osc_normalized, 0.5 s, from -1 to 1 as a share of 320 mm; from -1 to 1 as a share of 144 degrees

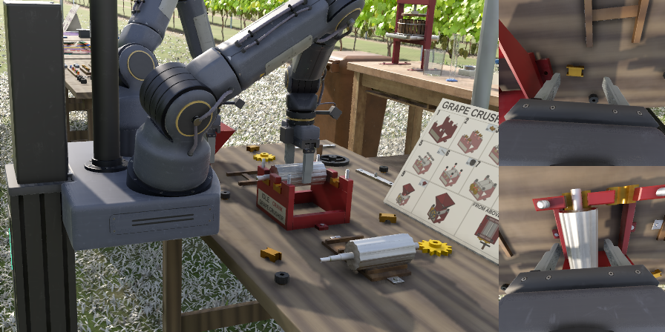R 427 37 95, 0 -1 -100, 0 -100 1, 80. L 318 370 62, 0 0 -100, -16 -99 0, 78. Base. Camera -254 -1259 519, 38 88 -27, 92 -38 4

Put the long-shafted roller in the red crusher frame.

[0.000, -0.002, 0.111, 0.000, 0.000, 0.000, -0.46, 0.000, 0.000, 0.000, 0.000, 0.000, 0.000, -0.42, 0.000, 0.000, 0.000]
